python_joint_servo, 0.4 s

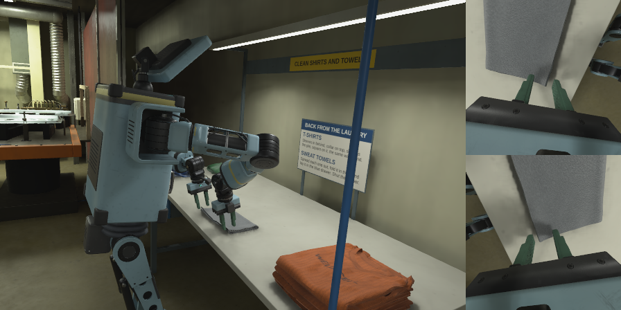R joints 92 26 -125 116 -126 61 15, 344 -116 841, 20 1 -98, 98 -1 20, 37. L joints 52 41 -78 119 -139 82 165, 342 137 844, 20 -9 -98, -98 1 -20, 38. Torso joints 517. Base. Camera -308 -1213 1404, 50 84 -20, 86 -50 6
right.servo_j([1.609, 0.456, -2.188, 2.022, -2.204, 1.062, 0.255])
right.gripper.move(0.037)
left.servo_j([0.903, 0.709, -1.363, 2.082, -2.419, 1.427, 2.879])
left.gripper.move(0.038)
torso.move(0.517)
base.move(0.000, 0.000, 0.000)

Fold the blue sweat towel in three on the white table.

right.servo_j([1.627, 0.472, -2.163, 2.032, -2.022, 1.054, 0.154])
left.servo_j([0.909, 0.724, -1.327, 2.093, -2.250, 1.457, 2.849])
